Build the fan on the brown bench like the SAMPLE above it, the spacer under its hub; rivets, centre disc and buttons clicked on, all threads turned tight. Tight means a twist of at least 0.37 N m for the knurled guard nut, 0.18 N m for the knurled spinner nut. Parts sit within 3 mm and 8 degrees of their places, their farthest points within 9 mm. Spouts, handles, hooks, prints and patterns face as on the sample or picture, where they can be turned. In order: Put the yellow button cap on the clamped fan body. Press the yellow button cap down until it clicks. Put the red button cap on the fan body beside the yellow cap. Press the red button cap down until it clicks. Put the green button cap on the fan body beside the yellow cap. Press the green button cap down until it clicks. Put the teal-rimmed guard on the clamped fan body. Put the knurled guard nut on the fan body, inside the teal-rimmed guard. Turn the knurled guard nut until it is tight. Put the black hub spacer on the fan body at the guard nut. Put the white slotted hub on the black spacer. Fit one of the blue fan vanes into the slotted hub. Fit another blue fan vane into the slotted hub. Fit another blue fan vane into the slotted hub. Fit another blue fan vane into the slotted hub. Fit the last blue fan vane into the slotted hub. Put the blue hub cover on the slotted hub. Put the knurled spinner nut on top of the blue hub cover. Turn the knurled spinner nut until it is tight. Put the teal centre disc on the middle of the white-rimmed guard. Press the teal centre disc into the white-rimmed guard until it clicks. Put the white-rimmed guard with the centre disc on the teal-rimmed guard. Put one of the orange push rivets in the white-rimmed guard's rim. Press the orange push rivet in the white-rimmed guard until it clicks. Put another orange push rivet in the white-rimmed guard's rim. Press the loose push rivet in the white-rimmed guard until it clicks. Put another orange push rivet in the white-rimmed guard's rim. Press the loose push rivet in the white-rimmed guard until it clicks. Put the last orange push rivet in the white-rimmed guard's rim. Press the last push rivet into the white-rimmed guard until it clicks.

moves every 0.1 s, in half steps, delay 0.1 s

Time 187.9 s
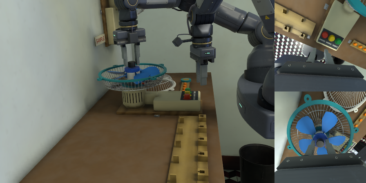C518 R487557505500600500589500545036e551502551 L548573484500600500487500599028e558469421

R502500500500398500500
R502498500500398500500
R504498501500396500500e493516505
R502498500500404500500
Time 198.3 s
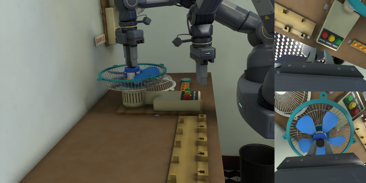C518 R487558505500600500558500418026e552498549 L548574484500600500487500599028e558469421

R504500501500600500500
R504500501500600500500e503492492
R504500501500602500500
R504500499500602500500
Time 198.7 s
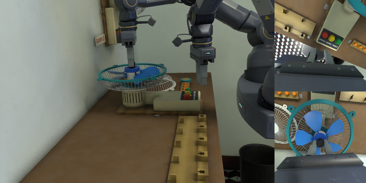C518 R487558506500600500484500401026e554495547 L548573484500600500487500599028e558469421

R504500499500600500500
R504500499500602500500e504492490
R504500499500602500500
R504500499500600500500
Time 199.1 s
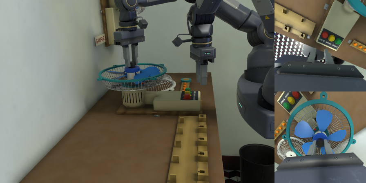C518 R487558506500600500414500449026e555492544 L548573484500600500487500599028e558469421

R504500499500600500500
R504500499500602500500
R504500499500604500500e502494488
R502500498500602500500
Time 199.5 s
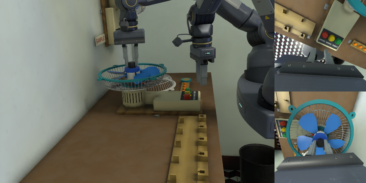C518 R487558506500600500401500514026e557489541 L548573484500600500487500599028e558469421

R502500498500594500500
R502500498500558500500
hold
hold
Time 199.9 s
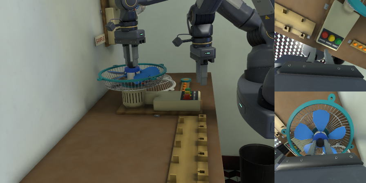C518 R487558506500600500423500563026e558488539 L548573484500600500487500599028e558469421

hold
R502500498500502500510
hold
hold
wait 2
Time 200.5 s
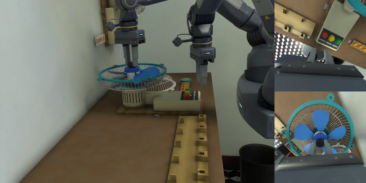C518 R487558505500600500423500564036e557488538 L548573484500600500487500599028e558469421

R502498500
R502498500500478500500
R502498500500438500500
R502498502500412500500
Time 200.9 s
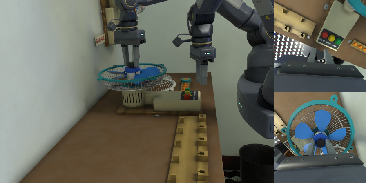C518 R487558505500600500415500553036e557488539 L548573484500600500487500599028e558469421

R502498502500404500500e492514521
R502498500500402500500
R502500500500402500500
R502500500500402500500
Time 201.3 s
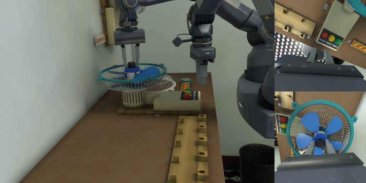C518 R487558505500600500401500483036e556490542 L548573484500600500487500599028e558469421

R504498501500404500500
R502498500500402500500e491516515
R502498498500402500500
R502500500500404500500
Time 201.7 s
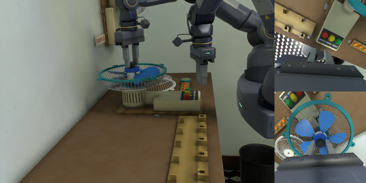C518 R487558505500600500439500421036e555493545 L548573484500600500487500599028e558469421

R504498501500404500500
R502498500500402500500
R502500500500402500500e490520510
R502500500500402500500
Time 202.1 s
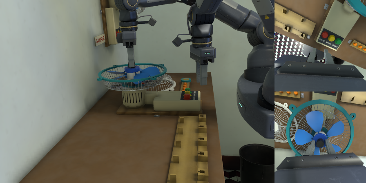C518 R487558505500600500507500400036e554495547 L548573484500600500487500599028e558469421

R502498500500402500500
R502498498500426500500
R502498498500466500500
R502498500
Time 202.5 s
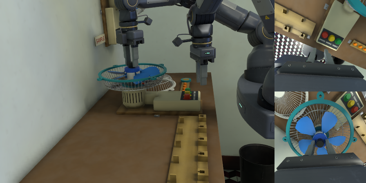C518 R487558505500600500564500423036e552498549 L548573484500600500487500599028e558469421

hold
R502498500500500500483
hold
hold
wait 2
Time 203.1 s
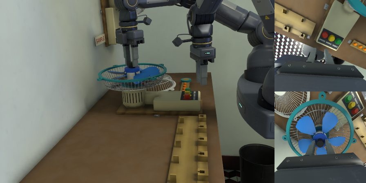C518 R487558505500600500564500424027e552498549 L548573484500600500487500599028e558469421

hold
R502500500500516500491
R502500500500544500500
R502500500500564500500e501496496
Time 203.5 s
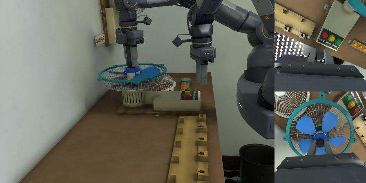C518 R487558505500600500558500418026e553497549 L548573484500600500487500599028e558469421

R502500498500570500500
R502500498500556500500
R504498501500528500500
hold
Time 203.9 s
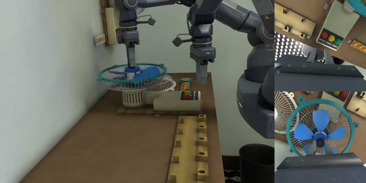C518 R487558505500600500519500402026e553496548 L548573484500600500487500599028e558469421

hold
R504498501500530500500
R504498501500560500500
R502498498500570500500e501498494
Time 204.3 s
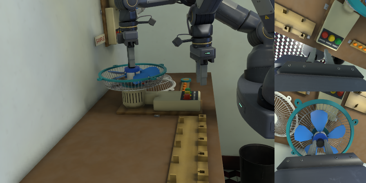C518 R487558506500600500504500400026e554495547 L548573484500600500487500599028e558469421

R500498500500568500500
R502498500500544500500
hold
hold
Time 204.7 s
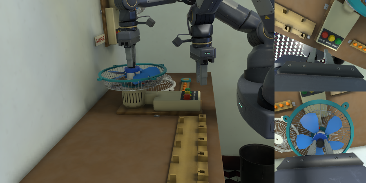C518 R487558505500600500466500406026e554494546 L548573484500600500487500599028e558469421

R502498500500494500500
R502498500500488500500
R502498500500486500500
R502498500500488500500
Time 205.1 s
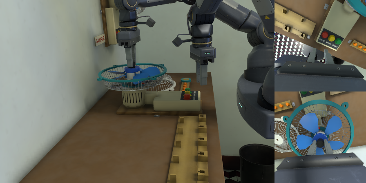C518 R487558505500600500470500405026e554494546 L548573484500600500487500599028e558469421

hold
R502498500500492500500
R502498500500492500500
R502498500500492500500
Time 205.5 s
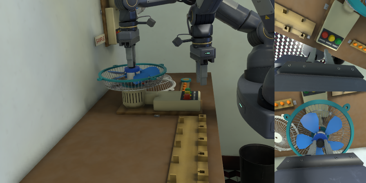C518 R487558505500600500473500404026e554494546 L548573484500600500487500599028e558469421

R502498500500492500500
R502498500500492500500
R502498500500492500500
R502498500500492500500
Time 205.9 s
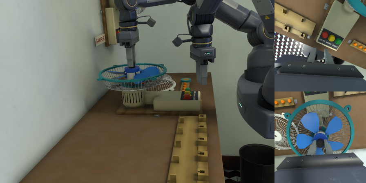C518 R487558505500600500477500403026e554495546 L548573484500600500487500599028e558469421

hold
hold
R502498500500522502500
R502498500500544502500
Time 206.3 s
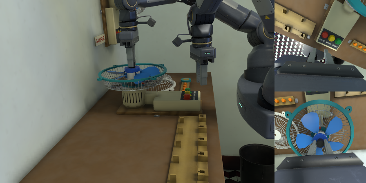C518 R487558505500600500479500402026e554495547 L548573484500600500487500599028e558469421

R502498500500536500500
hold
hold
R502498500500504500518
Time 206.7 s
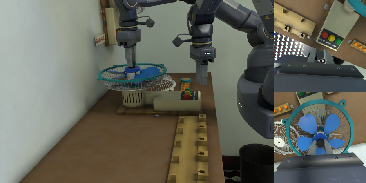C518 R487558505500600500460500408026e554494546 L548573484500600500487500599028e558469421

hold
hold
hold
hold
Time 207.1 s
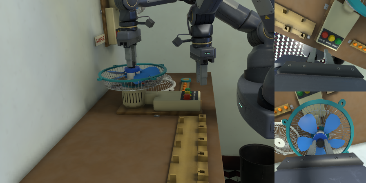C518 R487558505500600500459500409034e554494546 L548573484500600500487500599028e558469421

hold
R502496498
R502482498
R504466501500500500521
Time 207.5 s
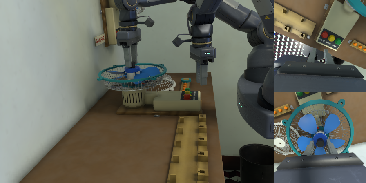C518 R487557505500600500459500409044e554493546 L548573484500600500487500599028e558469421

R507456505500502500500
R512456512502506500500
R527474533504512503500e521480530
R544496552506516503500e538472551
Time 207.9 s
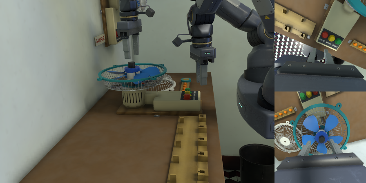C518 R489549507500600501456501410065e557490545 L548573484500600500487500599028e558469421

R558510567506520503500
R567518574506522503500
R570522575507522505500
R568524575507522505500
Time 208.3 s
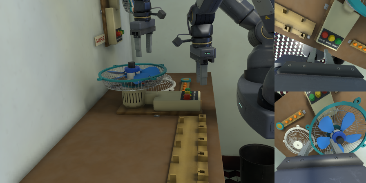C518 R502551522497600506443503418065e568482557 L548573484500600500487500599028e558469421

R568530575507522505500
R567536574507522505500
R563542570506520503500e554482529
R562546565506520503500e546488526
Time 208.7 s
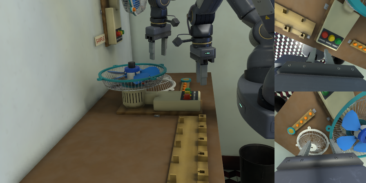C518 R516559539494599512430504429065e583475565 L548573484500600500487500599028e558469421

R562552565507520505500
R558554563505520507500
R558556563505518507500
R558558563507518505500
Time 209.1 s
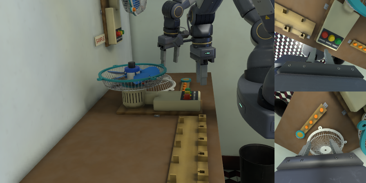C518 R531573555492598518418503442065e595471570 L548573484500600500487500599028e558469421

R559558561505518505500
R559558561505518507500
R557554558505518507500
R550548553505516507500
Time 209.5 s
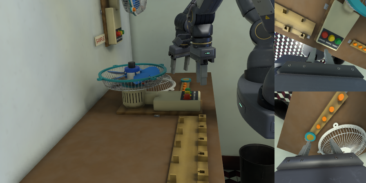C518 R542584567490597522412502453065e598471572 L548573484500600500487500599028e558469421

R536534539503512505500
R526522525502508502500
R512508510
R506502503
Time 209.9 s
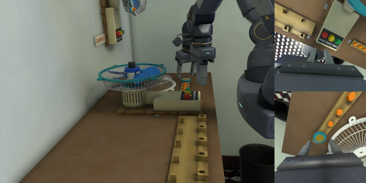C518 R549592575489596525408500460065e599471573 L548573484500600500487500599028e558469421

R500498498502500500500
R500498498
hold
R502500498
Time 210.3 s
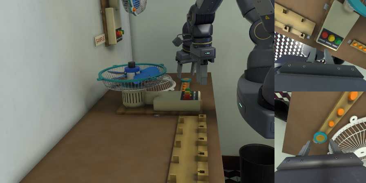C518 R549592575489596525408500460065e599471573 L548573484500600500487500599028e558469421

R500508498
R501516496e486512512
R501518496
R501516496
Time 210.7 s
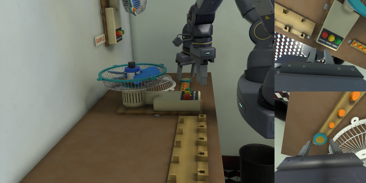C518 R549594575489596525408500460065e597473574 L548573484500600500487500599028e558469421

R500510498
hold
hold
R502498498500500500478
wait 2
R500498500
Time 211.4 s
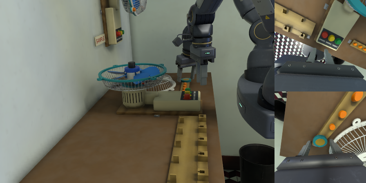C518 R549596574489596525408500460065e595474575 L548573484500600500487500599028e558469421

hold
hold
hold
hold
R502480498500500500493
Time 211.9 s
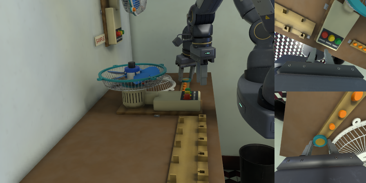C518 R549596575489596525408500460049e595474575 L548573484500600500487500599028e558469421

R498460500500498500504
R478454500498492502500
R453456500498484502500
R427460502498474502500
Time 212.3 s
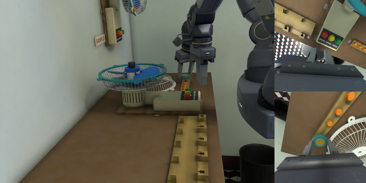C518 R547589575488596524409499458049e600471574 L548573484499600500487500599028e558469421

R409468501498468502500
R394476500500464502500
R393486498502464500500
R393490498504464501500e440542520
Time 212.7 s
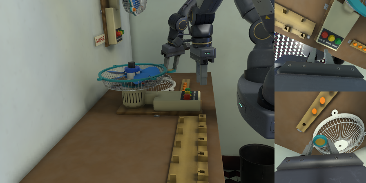C518 R527583575483597519421498438049e595474576 L548573484499600500487500599028e558469421

R401492497504468501500e444544517
R427498498502476500500
R456502497502484500500
R480500499502492502500
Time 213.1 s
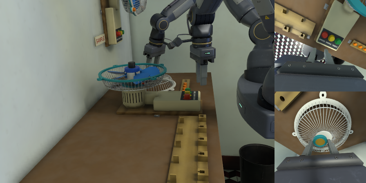C518 R506582575479596517438500422049e584483579 L548574484500600500487500599028e558469421

hold
hold
R502500498
hold
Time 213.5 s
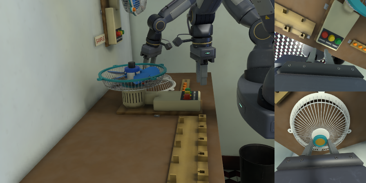C518 R504582575478596516440500420049e582484579 L548573484499600500487500599028e558469421

R503508496
R503518494
R503520496
R502518498
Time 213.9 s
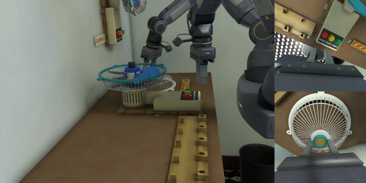C518 R504585574478596516440500420049e581485579 L548573484500600500487500599028e558469421

R500510498
hold
hold
R502498498500500498511
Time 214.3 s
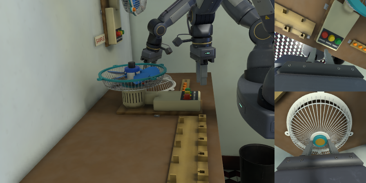C518 R503587574478596517440500420049e580486579 L548573484500600500487500599028e558469421

hold
hold
R502498500
hold
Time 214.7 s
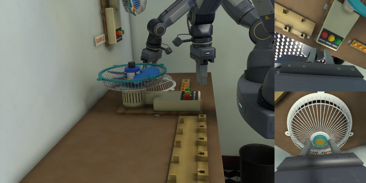C518 R504587574479596517440501420060e580486579 L548573484500600500487500599028e558469421

R498490502
R495482503
R498486502
R500494500
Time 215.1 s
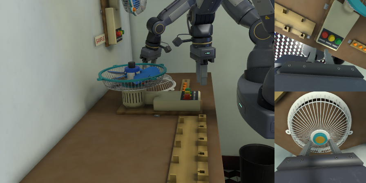C518 R503585575478596517440501420060e580486579 L548573484500600500487500599028e558469421

hold
hold
R502498498500500502469
hold
R502498498500500500500
